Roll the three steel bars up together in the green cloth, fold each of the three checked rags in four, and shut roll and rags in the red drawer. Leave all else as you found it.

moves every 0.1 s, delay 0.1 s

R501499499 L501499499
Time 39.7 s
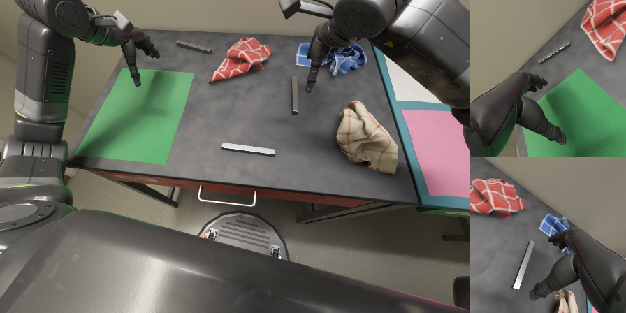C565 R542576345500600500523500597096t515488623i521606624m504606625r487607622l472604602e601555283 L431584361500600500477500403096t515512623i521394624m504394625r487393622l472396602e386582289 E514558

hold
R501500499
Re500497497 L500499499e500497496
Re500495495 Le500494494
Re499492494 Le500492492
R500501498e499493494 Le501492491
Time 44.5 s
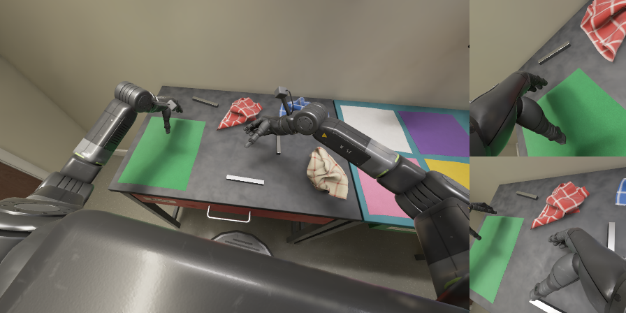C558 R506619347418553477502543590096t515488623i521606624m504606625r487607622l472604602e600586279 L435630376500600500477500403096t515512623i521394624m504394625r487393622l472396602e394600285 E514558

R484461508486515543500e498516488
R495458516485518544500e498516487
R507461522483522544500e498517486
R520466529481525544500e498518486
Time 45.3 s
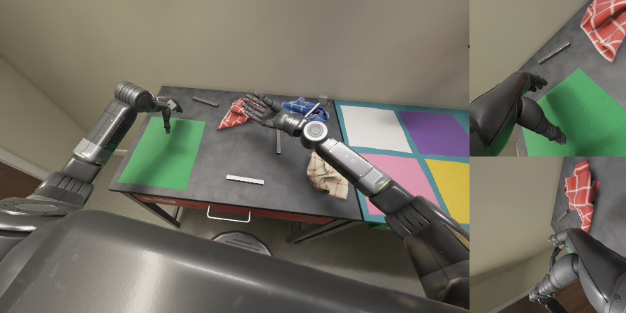C558 R513591367420449533482571568096t515488623i521606624m504606625r487607622l472604602e599598269 L435630376500600500477500403096t515512623i521394624m504394625r487393622l472396602e394600285 E514558

R572530531470534539500e496517483
R574544524468535538500e496515483
R569552516467534537500e495513487
R558552511466532537500e493509495
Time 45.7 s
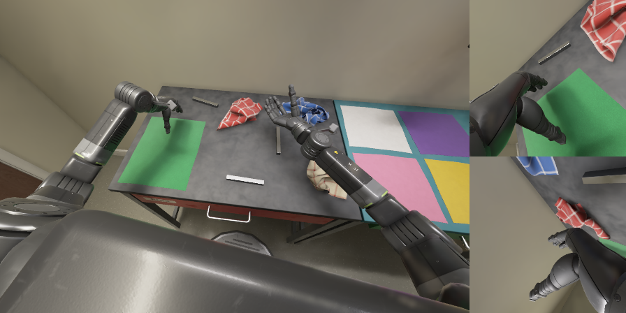C558 R542603380473445579470582548096t515488623i521606624m504606625r487607622l472604602e597603263 L435630376500600499477500403096t515512623i521394624m504394625r487393622l472396602e394600285 E514558

R542542511468528539500
R522527513470525542500
R504511517473522544500
R485497517475519545500e482485535
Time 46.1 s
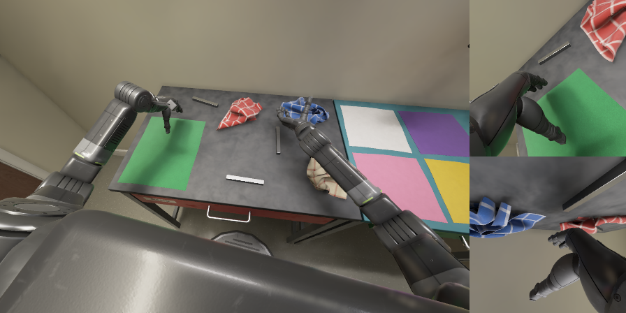C558 R558619386526482595442576530096t515488623i521606624m504606625r487607622l472604602e594605264 L435630376500600500477500403096t515512623i521394624m504394625r487393622l472396602e393600286 E514558

R472489515475516544500e482480537
R464484510475513541500e482477537
R463485503473511537500e483477534
R467489496472509532500e485477529
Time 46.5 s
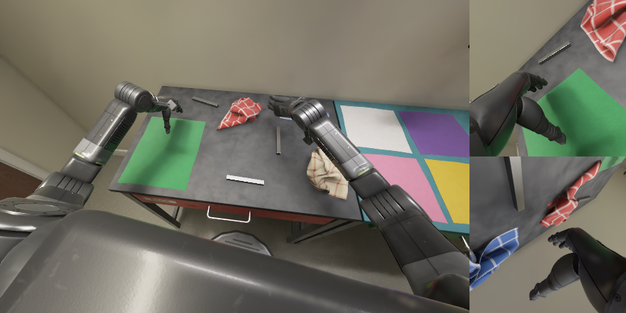C558 R548618391541532586413544525096t515488623i521606624m504606625r487607622l472604602e587599277 L435630376500600499477500403096t515512623i521394624m504394625r487393622l472396602e394600285 E514558

R476495489471508526500e489478524
R487502484470507521500e492480518
R497507480470505517500e495484514
R504510478470504514500e497486511
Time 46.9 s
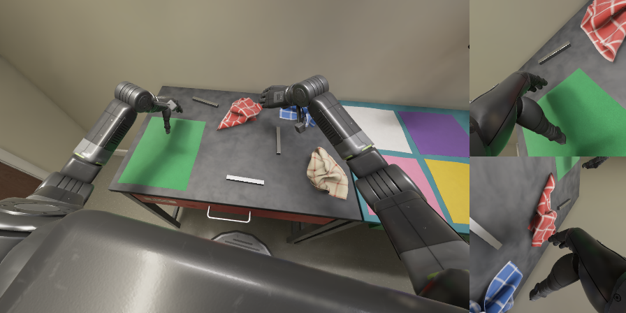C558 R540619386531573561405523522096t515488623i521606624m504606625r487607622l472604602e583591286 L435630376500600500477500403096t515512623i521394624m504394625r487393622l472396602e394600285 E514558

R508510476472502512500e499488509
R508507475474500511500e500488507
R508503476477499511500e501490506
R507500477479499510500e501490505
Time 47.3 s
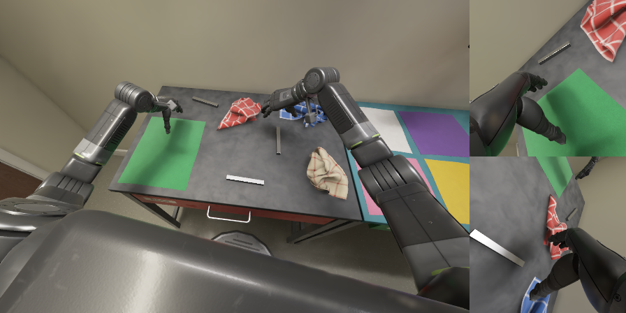C558 R541624376519593531402515517096t515488623i521606624m504606625r487607622l472604602e583586289 L435630376500600500477500403096t515512623i521394624m504394625r487393622l472396602e394600285 E514558

R506498480482499510500
R504495482485498509500
R503495485488498508500
R502494487491498507500
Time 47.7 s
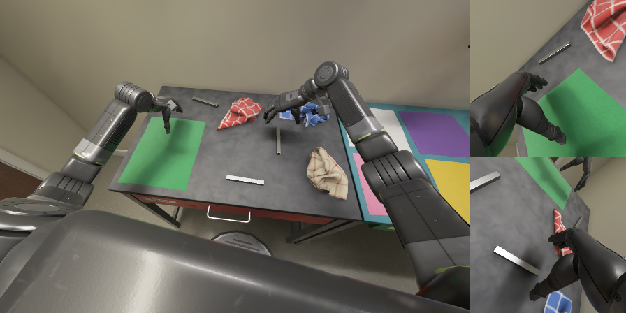C558 R542623368507599509401506512096t515488623i521606624m504606625r487607622l472604602e583584291 L435630376500600500477500403096t515512623i521394624m504394625r487393622l472396602e394600285 E514558

R502494490493499505500
R502495493495499504500
R502497496
hold
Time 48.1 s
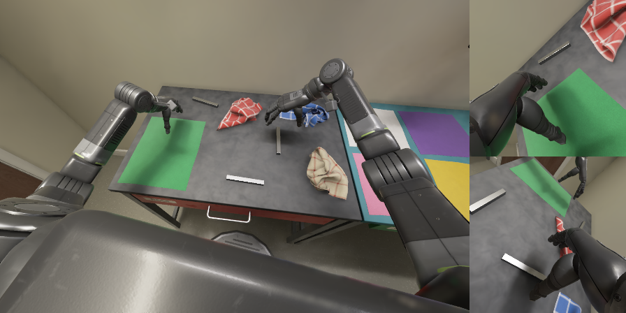C558 R543622365500600500401500510096t515488623i521606624m504606625r487607622l472604602e583583291 L435630376500600500477500403096t515512623i521394624m504394625r487393622l472396602e394600285 E514558

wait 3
R501498498
hold
R502498498
hold
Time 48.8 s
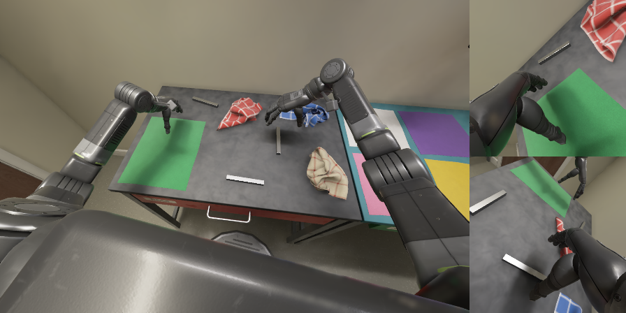C558 R543621365500600500401500510096t515488623i521606624m504606625r487607622l472604602e583583291 L435630376500600500477500403096t515512623i521394624m504394625r487393622l472396602e394600285 E514558

R501499498
hold
Rt500504501i500496501m500496500r500496500l500497502 L501498501t500496501i500504501m500504500r500505500l500503502
R501500499t500510501i500490501m500490500r500490500l500493504 L504498506500501500500t500490501i500510501m500510500r500510500l500507504
R501501499t500511501i500488501m500488500r500488500l500491504 L508498513500502500500t500489501i500512501m500512500r500512500l500509504
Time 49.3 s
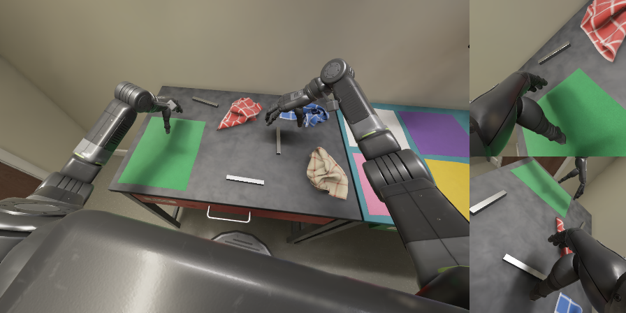C558 R543621364500600500401500510096t515489623i521605625m504606625r488606622l472604603e583583291 L435630376500600500477500403096t515511623i521395625m504394625r487394622l472396603e394600285 E514558

R500503499t500513500i500488500m500488500r500488500l501491504 L513498520500503500500t500487500i500512500m500512500r500512500l501509504
R500503499t500512500i500489500m500488500r500488500l501492503 L516497525t500488500i500511500m500512500r500512500l501508503
R500504499t500512500i500489500m500488500r500488500l500491502 L517497527501503500500t500488500i500511500m500512500r500512500l500509502
R501503498t500514500i500488500m500488500r500488500l500488501 L516497527501503500500t500487500i500511500m500512500r500512500l500512501
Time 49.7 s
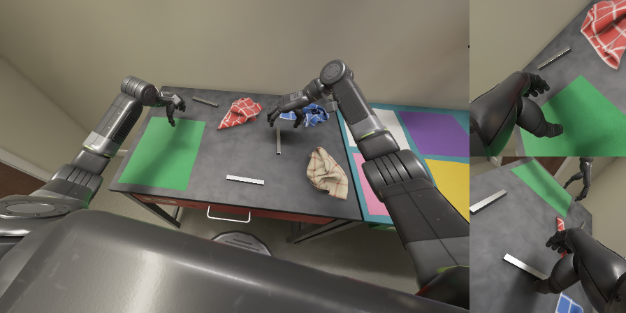C558 R543623364500600500401500510071t515504624i521589625m504590625r488590622l473593608e583583291 L438630383500600499474499403070t515496624i521411626m504410625r488410622l473407608e399600292 E514558

R500503498t500512500i500488500m500488500r500488500l500486501 L516497527501503500500t500488500i500511500m500512500r500512500l500514501
R500503498t500502500i500499500m500499500r500495500l500494500 L516497527501503500500t500498500i500501500m500501500r500505500l500506500
R500504499t501512498i500494499m500497499r500495500l500495500 L516497527501503501500t501488498i500507499m500503499r500505500l500505500
R500504498t500501500i500497500m500496500r500497500 L516497527501503501500t500499500i500504500m500504500r500503500
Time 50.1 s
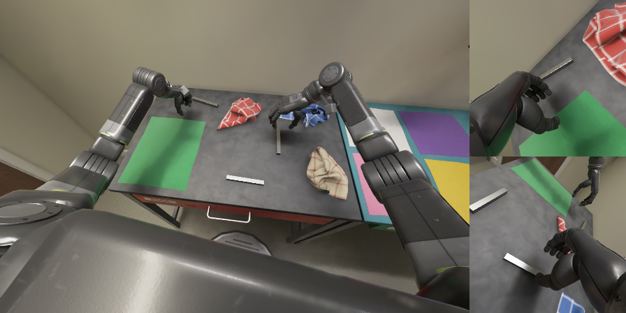C558 R543624364500600500401500510045t515517624i521576626m504577625r488577622l473578609e583584291 L444630394500600499470500404045t515483624i521423626m504423625r488424622l473422609e407598301 E514558

R500503498t500503500m500495500 L516497528501503500500t500497500m500505500
R500503498i500500501m500499500l500499500 L516497528501503500500t499501500m500500501l500501500
R501503499t501514498i500493499m500498500 L516497527500503500500t501485497i500508498m500502499
R500503499t499500500i500499500m500499500 L516497527501503500500t500499500i500501500m500501500
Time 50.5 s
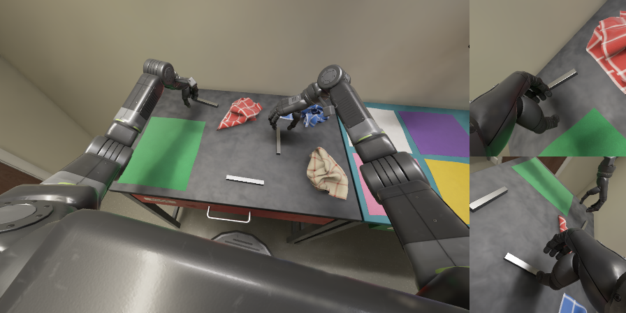C558 R542626364500600500401500510039t515520624i521574626m504574625r488574622l472576609e582585290 L450629405500600500466500406038t515480624i521427626m504426625r488426622l472424609e416594310 E514558

R500503498 L516497527501503500500t500503501i500499500
R500503498t499493501 L515497526501503500500
R500503498 L515497524i500498500
R501502499i500501500 L513498521501502500500t500501500
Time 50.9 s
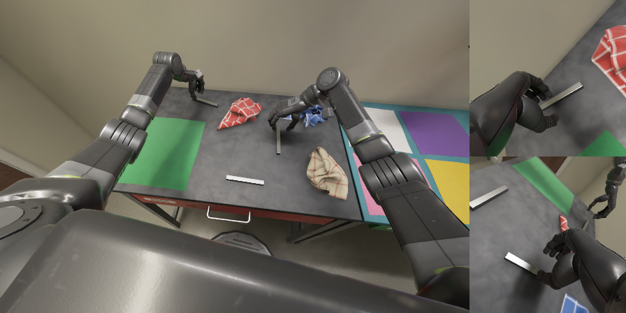C558 R542628364500600500401500510036t515522624i521572626m504573625r488574622l472576609e582585290 L455629415500600500463500407036t515478624i521428625m504427625r488426622l472424609e426587318 E514558

R500502499 L510497517501502500500
L507497511
R500500498
hold
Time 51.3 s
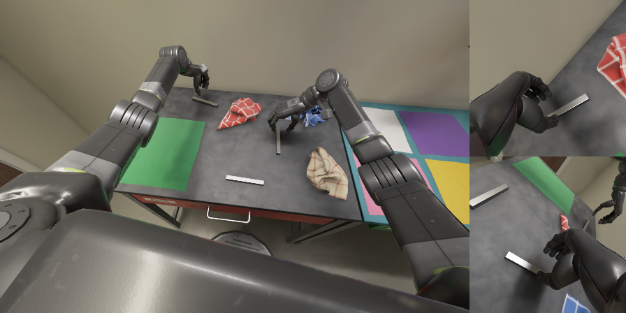C558 R542629364500600500401500510038t515521624i521573626m504573625r488574622l472576609e581585290 L459628423500600500460500408037t515479624i521427625m504427625r488426622l472424609e435579324 E514558

hold
hold
hold
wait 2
L501497497
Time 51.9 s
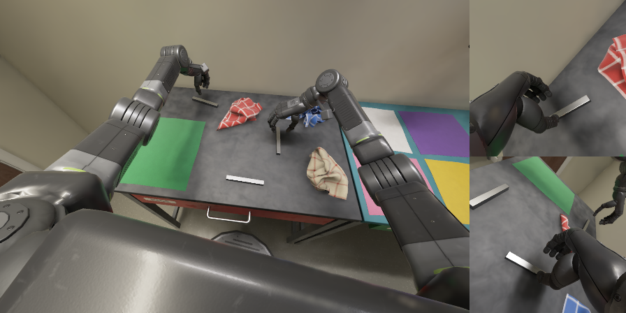C558 R542629364500600500401500510038t515521624i521573626m504573625r488574622l472576609e582586290 L460629423500600500460500408037t515479624i521427625m504427625r488426622l472424609e436578324 E514558

hold
hold
hold
R501500499 L500499498
R500505499e495507502 L501505498e504506501
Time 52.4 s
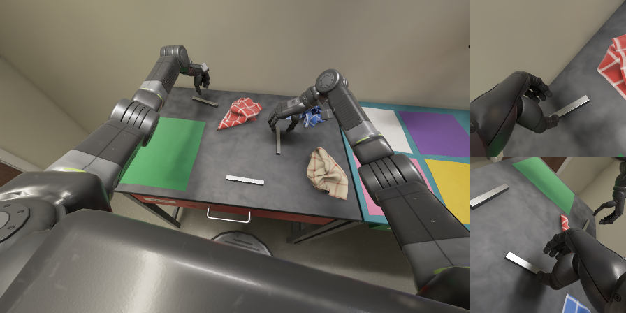C558 R542629364500600500401500510038t515521624i521573626m504573625r488574622l472576609e582586290 L460628423500600500460500408037t515479624i521427625m504427625r488426622l472424609e435579324 E514558

R500514499e491519502 L501513498e506517501
R500522498e489530501 L501523498e508526501
R501524498e490532501 L500523498e506529501
R501518499e492529502 L500518499e504527501
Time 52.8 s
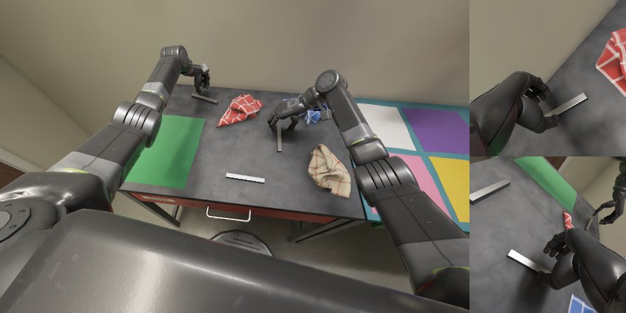C558 R542630363500600500401500510038t515521624i521573626m504573625r488574622l472576609e579587289 L459629422500600500460500408037t515479624i521427625m504427625r488426622l472424609e437579323 E514558

R500510499e492519502 Le504518501
Re494509502
hold
hold
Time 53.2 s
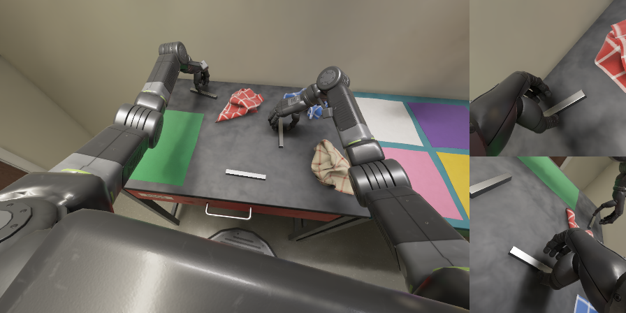C559 R542628362500600500401500510038t515521624i521573626m504573625r488574622l472576609e577590288 L459628421500600500460500408037t515479624i521427625m504427625r488426622l472424609e437582322 E514558

hold
hold
R500501498t500503500i500497500m500497500r500497500l500497500 L500502498t500497500i500503500m500503500r500503500l500503500
R500504498t501507499i500495499m500498500 L500504498t500492499m500502500
R501507498t500502500i500497500r500498500 L501509498t500498500i500501500m500502500r500502500
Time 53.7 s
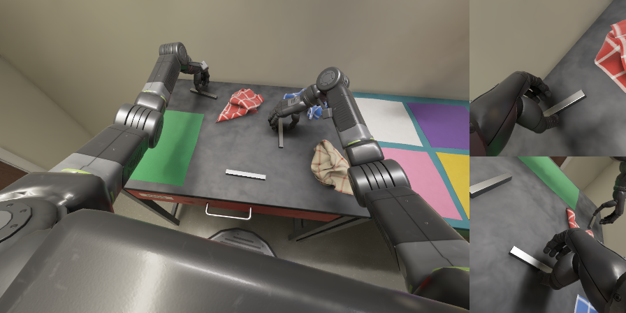C559 R542629362500600500401500510037t515521624i521573626m504573625r488573622l472575609e576590288 L459628421500600500460500408036t515479624i521428625m504427625r488427622l472425609e438582323 E514558

R501510498t500506499i500496499m500499500r500499500l500499500 L501510499t500493499i500503500m500502500r500501500l500501500
R501511498t500498500i500501500 L501512500500500501500t500502500i500501500
R500511498i500501500m500499500 L501511500m500501500
R500508498 L501509499i500499500
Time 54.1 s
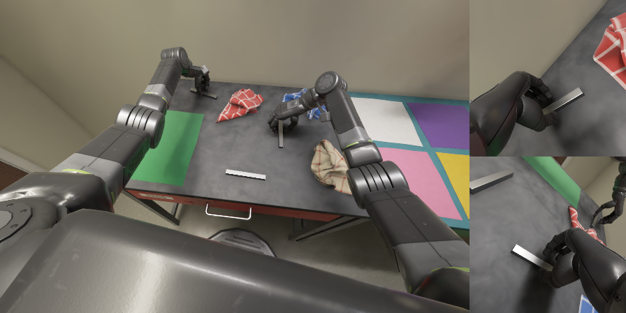C559 R542633362500600500401500510028t515526624i521568625m504571625r488571622l472573609e576591288 L459632421500600500460500408027t515473624i521431625m504430625r488429622l472427609e438582323 E514558

R500505498 L501505499
R500502498
L501499498
hold
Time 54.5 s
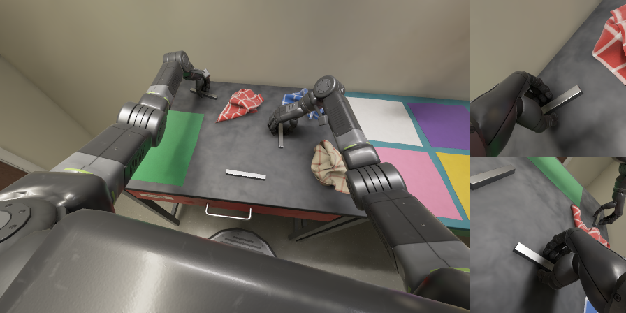C559 R542635362500600500401500510032t515523624i521570625m504570625r488571622l472573609e576592287 L459635422500600500460500408031t515476624i521430625m504430625r488430622l472427609e440581323 E514558

R501499499
hold
Rt500504500i500496500m500495500r500495500l500495500 Lt500496500i500504500m500505500r500505500l500505500
hold
Ri500495500m500495500r500495500l500495500 Li500504500m500505500r500505500l500505500
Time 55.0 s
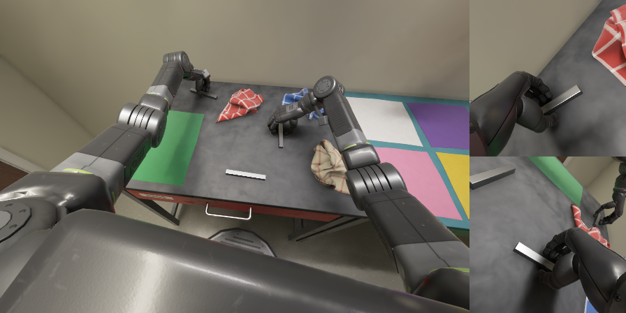C559 R542635362500600500401500510031t515524624i521569625m504569625r488570622l472572609e576592287 L459635421500600500460500408030t515476624i521431625m504431625r488430622l472428609e440581323 E514558

Rt500503500i500495500m500495500r500495500l500495500 Lt500497500i500505500m500505500r500505500l500505500
Rt500503500i500495500m500495500r500495500l500495500 Lt500497500m500505500r500505500l500505500
Ri500495500m500495500r500495500l500495500 Li500505500m500505500r500505500l500505500
Rt500503500i500495500m500495500r500495500l500495500 Lt500497500i500505500m500505500r500505500l500505500
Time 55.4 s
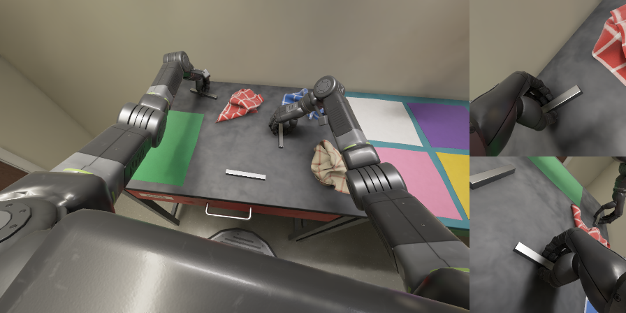C559 R542635362500600500401500510019t515528624i521563625m504562625r488563622l472565609e576592287 L459635421500600500460500408019t515471624i521437625m504438625r488437622l472435609e440581323 E514558

Rt500503500i500495500m500495500r500495500l500495500 Lt500497500i500505500m500505500r500505500l500505500
Rt500503500i500495500m499500500r500494500l501495500 Lt500497500i500505500m500500499r500505500l501505500
Ri500498499m500499499r500499499l501495500 Lt499500500i500502500m500501499r500501500l501506500
R501499499499500500500t501512497i500496498m500498499r500498499 Lt500492498i500503499m500503499r500502499
